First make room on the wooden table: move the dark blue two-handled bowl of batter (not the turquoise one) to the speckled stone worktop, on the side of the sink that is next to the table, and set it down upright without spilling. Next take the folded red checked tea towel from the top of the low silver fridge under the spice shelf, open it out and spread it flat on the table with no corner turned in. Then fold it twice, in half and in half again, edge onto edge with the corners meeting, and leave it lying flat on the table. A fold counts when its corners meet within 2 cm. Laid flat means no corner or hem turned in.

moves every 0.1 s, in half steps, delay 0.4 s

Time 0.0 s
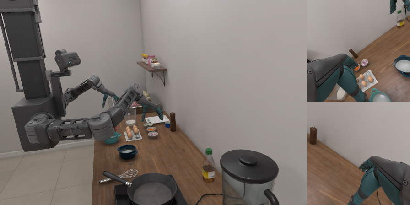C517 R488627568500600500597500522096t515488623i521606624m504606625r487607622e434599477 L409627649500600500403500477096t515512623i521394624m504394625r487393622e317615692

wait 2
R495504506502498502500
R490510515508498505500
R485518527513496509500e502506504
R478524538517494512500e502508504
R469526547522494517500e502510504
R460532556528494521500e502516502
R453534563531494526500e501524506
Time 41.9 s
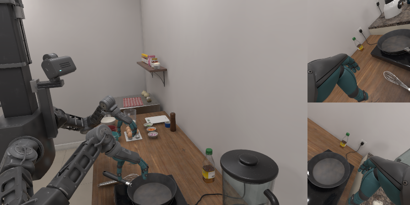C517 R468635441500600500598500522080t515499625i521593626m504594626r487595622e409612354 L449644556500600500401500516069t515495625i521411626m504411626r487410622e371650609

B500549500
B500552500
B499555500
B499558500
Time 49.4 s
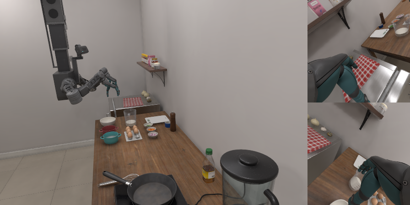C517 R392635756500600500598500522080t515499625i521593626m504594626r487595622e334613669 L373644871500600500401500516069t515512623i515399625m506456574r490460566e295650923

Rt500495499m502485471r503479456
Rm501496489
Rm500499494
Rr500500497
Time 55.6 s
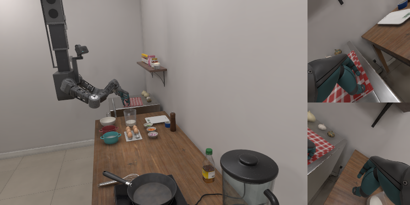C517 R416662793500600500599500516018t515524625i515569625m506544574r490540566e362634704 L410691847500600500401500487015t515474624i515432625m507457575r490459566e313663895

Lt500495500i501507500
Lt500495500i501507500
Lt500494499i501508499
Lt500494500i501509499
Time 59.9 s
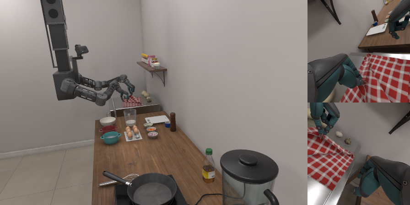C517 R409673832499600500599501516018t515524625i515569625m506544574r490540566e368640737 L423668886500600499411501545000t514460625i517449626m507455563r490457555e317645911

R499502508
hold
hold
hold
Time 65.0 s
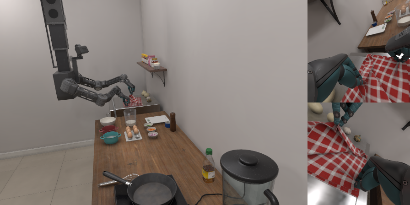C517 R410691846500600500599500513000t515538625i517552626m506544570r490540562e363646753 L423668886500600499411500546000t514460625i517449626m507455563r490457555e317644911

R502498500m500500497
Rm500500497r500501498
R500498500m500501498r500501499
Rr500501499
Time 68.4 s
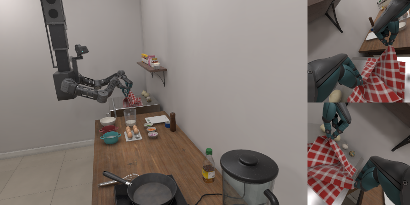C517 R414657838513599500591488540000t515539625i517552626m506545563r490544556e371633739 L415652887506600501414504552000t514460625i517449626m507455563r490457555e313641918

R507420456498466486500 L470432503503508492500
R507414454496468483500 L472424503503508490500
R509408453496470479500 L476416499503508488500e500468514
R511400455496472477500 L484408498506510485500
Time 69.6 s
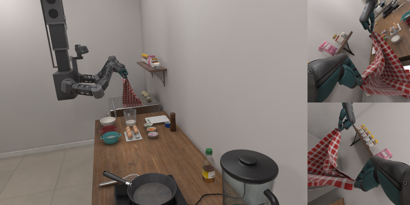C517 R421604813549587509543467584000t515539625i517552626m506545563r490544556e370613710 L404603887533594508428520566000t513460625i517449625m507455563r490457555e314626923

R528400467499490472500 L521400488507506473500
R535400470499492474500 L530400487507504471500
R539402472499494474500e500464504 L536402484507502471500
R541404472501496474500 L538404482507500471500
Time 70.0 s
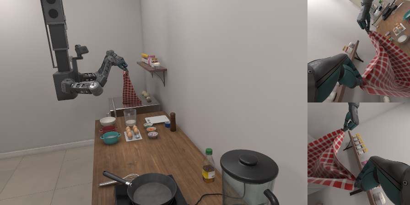C517 R425579804566574514526460588000t515539625i517552626m506545563r490544556e368605706 L407579885552584513438528573000t513460624i517450625m507455563r490457555e321614920

R543406473501498472500 L538404482505500468500
R541412476501496474500 L538412486505500470500
R536420480500496478500 L534422488505500474500
R528440483500498484500 L525440489504500480500
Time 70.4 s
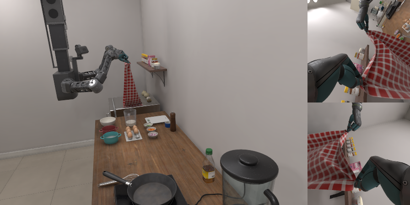C517 R433558798578560517513457589000t515539625i517552626m506545563r490544556e368598707 L414558882568572515446535577000t513460625i517450625m507455563r490457555e327604915

R517460490499500488500 L517460492504500486500
R509482495 L508480497
R502494498500500496500
hold
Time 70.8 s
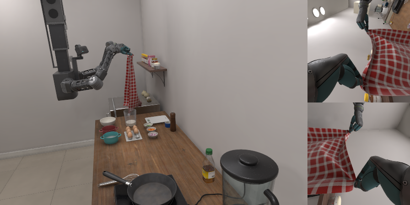C517 R442540793587546520504455589000t515539625i517552626m506545563r490544556e369593711 L422540879580557518453541578000t513460625i517450625m507455563r490457555e331596909

hold
hold
hold
hold
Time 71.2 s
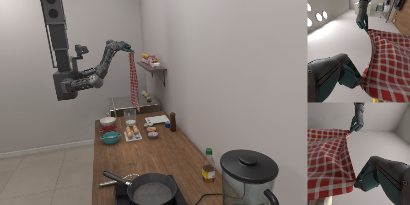C517 R443536792589542520502455589000t515539625i517552626m506545563r490544556e369592711 L424536879582553519455542579000t513460625i517450625m507455563r490457555e332595908

hold
R500498500 L500498500
R500492500e500488500 L500492500e498490504
R500478502e500476498 L500478500e498478504
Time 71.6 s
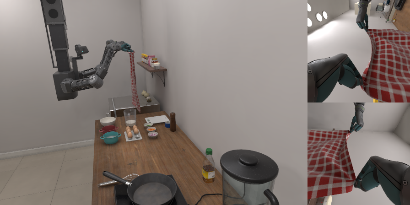C517 R443536792589542520502455589000t515539625i517552626m506545563r490544556e369592711 L424536879583553519455542579000t513460625i517450625m507455563r490457555e332595908

R500464500e500462498 L500464500e498464502
R500454500e500454502 L500454500e500456498
R500448500e501452506 L500448500e500450496
R500446500e501450506 L500446500e500448496
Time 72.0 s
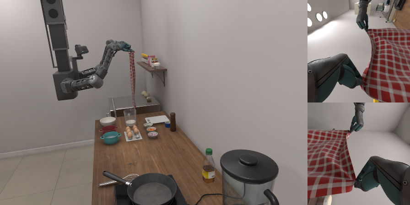C517 R443535792589542520502455589000t515539625i517552626m506545563r490544556e369590711 L423535879583553519455542579000t513460625i517450625m507455563r490457555e331593908

R500454500e500456502 L502456500e500456500
R500464498e500462498 L500464500e500464502
R500460500e500458500 L498458500e500460500
R500458500e500458500 L500458500e500460500
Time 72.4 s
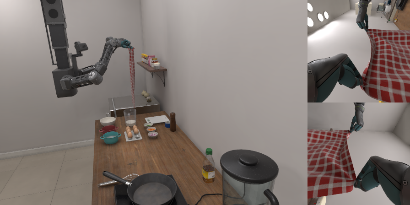C517 R443525792589542520502455589000t515539625i517552626m506545563r490544556e369580712 L423525879583553519455542579000t513460625i517450625m507455563r490457555e331583908

R500458500e500458500 L502460500e500460500
R500460500e500460500 L500460500e500462502
R500458500e500458500 L500458500e500460502
R500456500e500454500 L500456500e500456500
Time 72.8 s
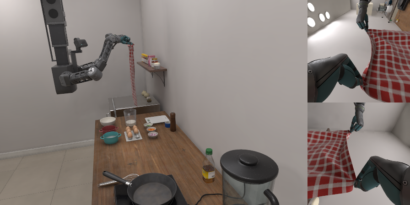C517 R443518792589542520502455589000t515539625i517552626m506545563r490544556e369574712 L423518879583553519455542579000t513460625i517450625m507455563r490457555e331576908

R500456500e500456500 L500456500e500458500
R500462500e500460498 L500462500e500462502
R500474500e499468494 L500474500e497472506
R500488500 L500488502
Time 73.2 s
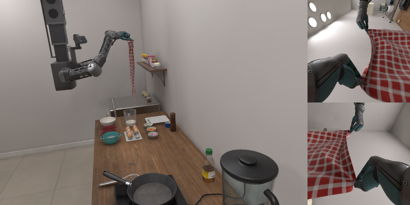C517 R443508792589542520502455589000t515539625i517552626m506545563r490544556e369563712 L424508879583553519455542579000t513460625i517450625m507455563r490457555e331566908

hold
L500498500
hold
hold
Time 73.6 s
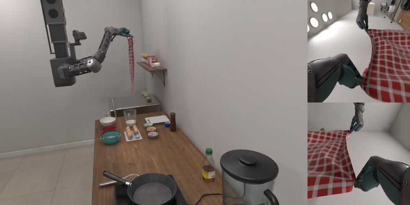C517 R443501792589542520502455589000t515539625i517552626m506545563r490544556e369557711 L424501879583553519455542579000t513460625i517450625m507455563r490457555e331560909

hold
hold
hold
hold
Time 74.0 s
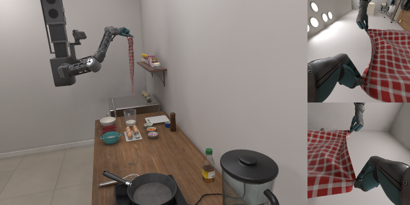C517 R443501792589542520502455589000t515539625i517552626m506545563r490544556e369557711 L424501879583553519455542579000t513460625i517450625m507455563r490457555e331560909

hold
B500497500
B500492500
B500486500
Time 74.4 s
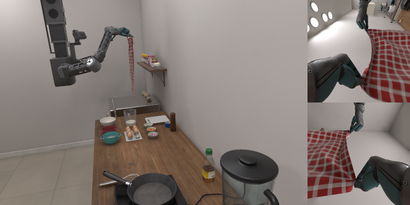C517 R443501792589542520502455589000t515539625i517552626m506545563r490544556e369557711 L423501879583553519455542579000t513460625i517450625m507455563r490457555e331560909

L500500498 B500481500
B500476500
B500471500
B501467500
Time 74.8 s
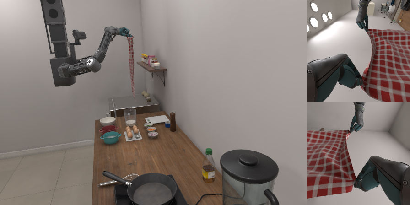C517 R444501790589542520502455589000t515539625i517552626m506545563r490544556e369557708 L424501877583553519455542579000t513460625i517450625m507455563r490457555e332560906

B501462500
B500458500
B500453500
B501449499
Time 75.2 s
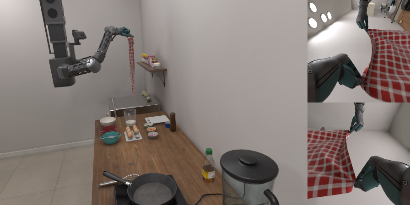C517 R446501780589542520502455589000t515539625i517552626m506545563r490544556e372557697 L426501867583553519455542579000t513460625i517450625m507455563r490457555e335560895

B501445499
B500441500
B500438500
B501435500
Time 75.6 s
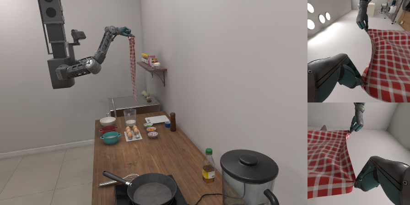C517 R450501763589542520502455589000t515539625i517552626m506545563r490544556e376557679 L430501849582553519455542579000t513460625i517450625m507455563r490457555e339560876

B501432500
B501429500
B500427500
B500426499
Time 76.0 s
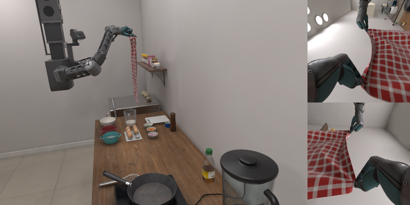C517 R455501742589542520502455589000t515539625i517552626m506545563r490544556e380557661 L435501829583553518455542579000t513460625i517450625m507455563r490457555e343560858

B501424499
B502422500
B501421500
B500421500
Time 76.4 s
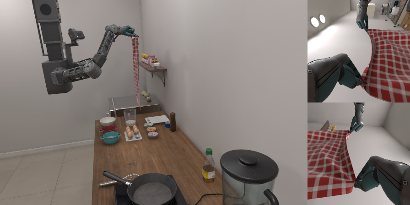C517 R462501714589542519502455589000t515539625i517552626m506545563r490544556e387557633 L442501800583553518455542579000t513460625i517450625m507455563r490457555e350560830

B501421499
B501421500
B501421500
B501422500
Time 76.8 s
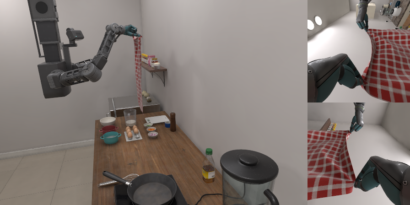C517 R470501683589542519502455589000t515539625i517552626m506545563r490544556e395557602 L450501769583553518455542579000t513460625i517450625m507455563r490457555e358560799

B501423499
B501425499
B501427500
B501429500
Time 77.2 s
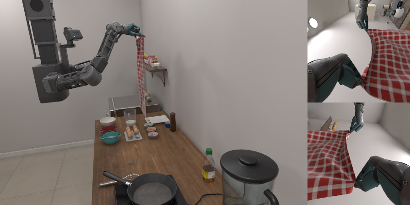C517 R478501647589542519502455589000t515539625i517552626m506545563r490544556e404557562 L458501733583553518455542579000t513460625i517450625m507455563r490457555e367560760

B501431500
B501434500
R500500500 B501437500
B501440500
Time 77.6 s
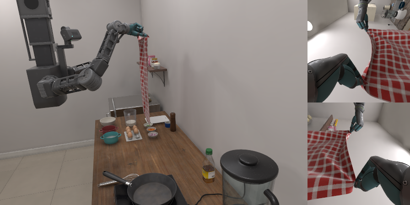C517 R485501617589542519502455589000t515539625i517552626m506545563r490544556e411557532 L466501703583553518455542579000t513460625i517450625m507455563r490457555e375560730

B500444499
B500448500
B501452500
B501456500
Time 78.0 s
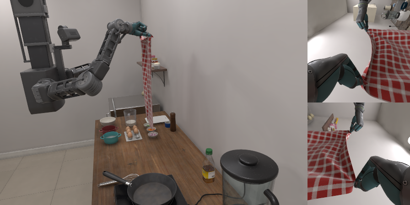C517 R491501593589542519502455589000t515539625i517552626m506545563r490544556e416557513 L472501680583553518455542579000t513460625i517450625m507455563r490457555e379560710

B501460499
B501465500
B500470500
B500475500
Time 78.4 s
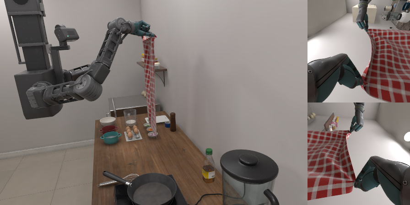C517 R497501570589542519502455589000t515539625i517552626m506545563r490544556e422557487 L477501656583553518455542579000t513460625i517450625m507455563r490457555e386560685

B500480500
B500485500
B500490500
hold
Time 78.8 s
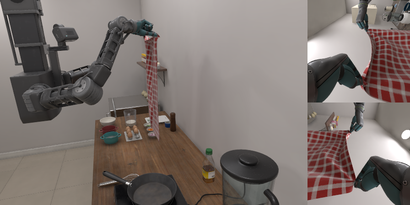C517 R500501556589542519502455589000t515539625i517552626m506545563r490544556e425557474 L480501643583553518455542579000t513460625i517450625m507455563r490457555e389560672

hold
hold
hold
hold
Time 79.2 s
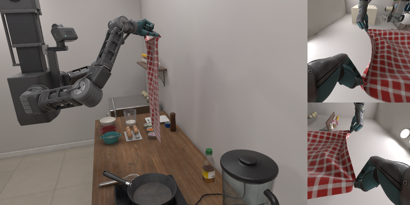C517 R501501550589542519502455589000t515539625i517552626m506545563r490544556e426557470 L482501637583553518456542579000t513460625i517450625m507455563r490457555e390560667

hold
hold
hold
hold
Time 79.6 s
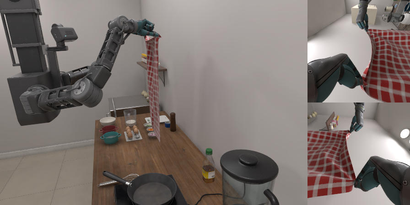C517 R501501551589542519502455589000t515539625i517552626m506545563r490544556e426557470 L482501637583553518456542579000t513460625i517450625m507455563r490457555e390560668

hold
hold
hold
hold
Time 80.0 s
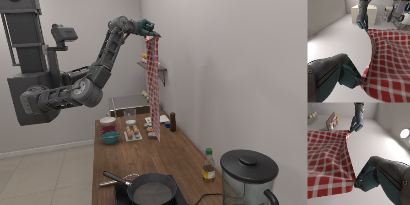C517 R501501551589542519502455589000t515539625i517552626m506545563r490544556e426557470 L482501637583553518456542579000t513460625i517450625m507455563r490457555e390560668

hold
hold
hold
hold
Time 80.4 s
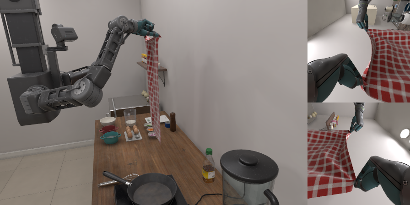C517 R501501551589542519502455589000t515539625i517552626m506545563r490544556e426557470 L482501637583553518456542579000t513460625i517450625m507455563r490457555e390560668

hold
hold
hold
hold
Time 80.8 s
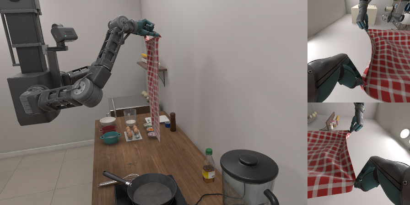C517 R501501551589542519502455589000t515539625i517552626m506545563r490544556e426557470 L482501637583553518456542579000t513460625i517450625m507455563r490457555e390560668

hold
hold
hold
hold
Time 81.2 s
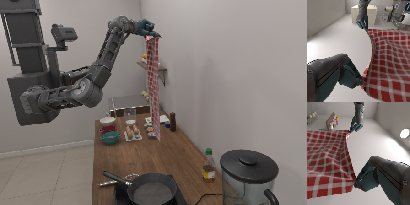C517 R501501551589542519502455589000t515539625i517552626m506545563r490544556e426557470 L482501637583553518456542579000t513460625i517450625m507455563r490457555e390560668

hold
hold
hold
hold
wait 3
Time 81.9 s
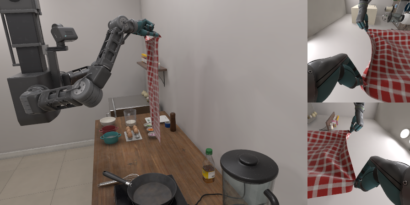C517 R501501551589542519502455589000t515539625i517552626m506545563r490544556e426557470 L482501637583553518456542579000t513460625i517450625m507455563r490457555e390560668

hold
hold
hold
R514510504500502498500 L512510503500498498500
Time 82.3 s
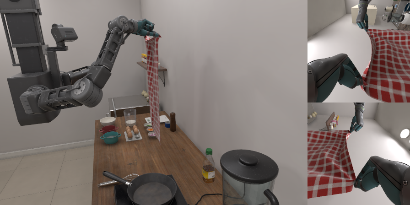C517 R501501551589542519502455589000t515539625i517552626m506545563r490544556e426557470 L482501637583553518456542579000t513460625i517450625m507455563r490457555e390560668

R527520507500504498500 L527522507502496496500
R539530512500506496500 L541536511503492494500
R545532515500508496500 L545538511503492492500
R551538516500508496500 L549544511503492492500
R551538516501508494500 L551542512503492492500
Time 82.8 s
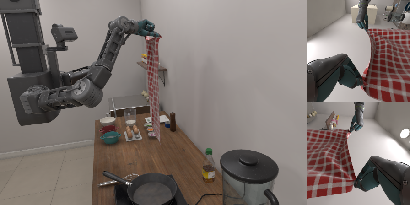C517 R504503551589541518503455589000t515539625i517552626m506545563r490544556e426558470 L484503638583552519455542579000t513460625i517450625m507455563r490457555e390561668

R551538516501508494500 L551542512503490492500
R551538514501510494500 L549542511503490492500
R551538516498510496500 L549542513503490490500
R549536515499508494500 L551544514503490492500
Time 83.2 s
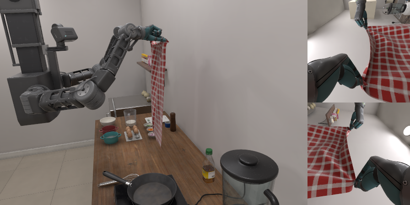C517 R512509554591539514506454589000t515539625i517552626m506545563r490544556e428560473 L493510640584548525453543577000t513460624i517450625m507455563r490457555e391565667

R551536516501508494500 L551542512503492492500
R551538516501508494500 L549542511503492492500
R549536515500508496500 L549542513503490492500
R549536515500508496500 L551544514503490492500
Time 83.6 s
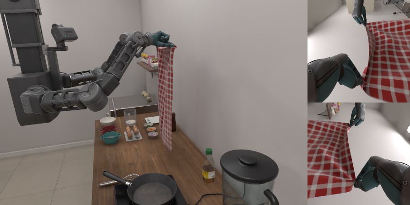C517 R524518557593535507511454588000t515539625i517552626m506545563r490544556e430564479 L505520644585542532449544574000t513460624i517450625m507455563r490457555e392572665

R551536516501510494500 L551542512503492490500
R551538516501510494500 L551542512503492490500
R551538516500508496500 L549542511503490492500
R551538516498508496500 L551542512503490492500
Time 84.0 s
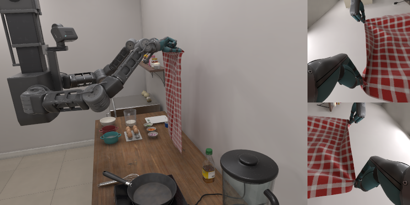C517 R533524560594533503514453587000t515539625i517552626m506545563r490544556e431566483 L514527646584538538447545572000t513459624i517450625m507455563r490457555e394575663

R551536514499508494500 L551542512503490492500
R549536515501508494500i508463477 L551542512503492492500
R549536513501510494500 L549542511503492492500
R549534515500508496500 L547540513503490492500
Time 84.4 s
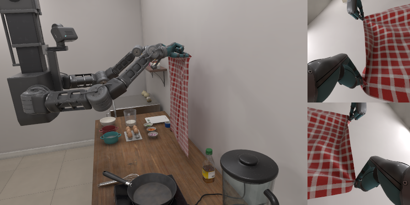C517 R545533563596529496518453586000t515539625i517552626m506545563r490544556e433569493 L525537650584532545445547570000t513459624i517450625m507455563r490457555e397578657

R541530513500506496500 L539532510503492494500
R529520507500506496500 L529524507503494494500
R514510504 L516512504
R504502502 L506506501
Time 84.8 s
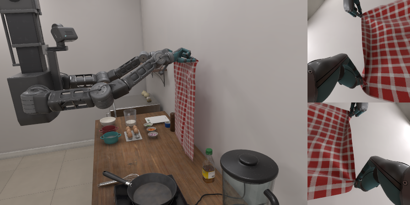C517 R555540566596526490521452585000t515539625i517552626m506545563r490544556e433568505 L535546653582526550443548567000t513459624i517450625m507455563r490457555e400578650

hold
hold
hold
hold
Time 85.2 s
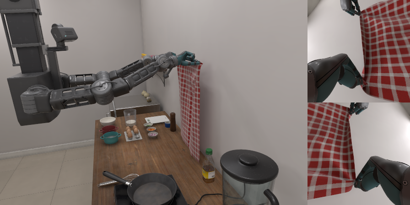C517 R559543567596524488523451584000t515539625i517552626m506545563r490544556e432567511 L539549654581524553443548566000t513459624i517450625m507455563r490457555e401576647

hold
hold
hold
hold
